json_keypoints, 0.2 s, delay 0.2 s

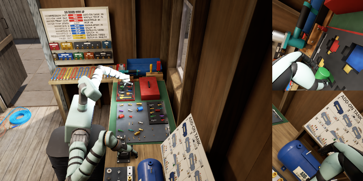R 387 -398 360, 0 0 -100, 100 0 0, 81, tips 13 -10 103, 18 89 104, 3 90 105. L 349 707 51, -31 1 -95, -3 -100 -1, 15, tips 14 -20 105, 13 -56 106, 5 -38 52. Base. Camera 420 -1111 1359, 3 80 -60, 100 -6 -2
{"right": {"points": [387.1, -397.7, 480.0, 336.8, -397.6, 360.1, 437.4, -397.7, 360.0], "thumb": [12.7, -10.4, 103.3], "index": [17.8, 89.0, 104.3], "middle": [3.4, 89.7, 105.3]}, "left": {"points": [385.9, 705.5, 165.6, 348.3, 689.9, 51.4, 349.3, 724.4, 51.6], "thumb": [14.1, -19.6, 104.6], "index": [13.4, -55.8, 105.6], "middle": [5.2, -37.6, 52.5]}, "base": [0.0, 0.0, 0.000]}

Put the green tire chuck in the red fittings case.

{"right": {"points": [387.1, -397.9, 479.9, 336.7, -397.6, 359.9, 437.3, -397.7, 359.9], "thumb": [12.6, -10.3, 103.3]}, "left": {"points": [383.4, 705.1, 154.0, 345.9, 697.0, 39.9, 346.6, 717.0, 39.9], "thumb": [14.9, -34.2, 101.0], "index": [15.1, -41.3, 101.4], "middle": [5.2, -37.6, 52.4]}, "base": [0.1, -0.1, 0.000]}
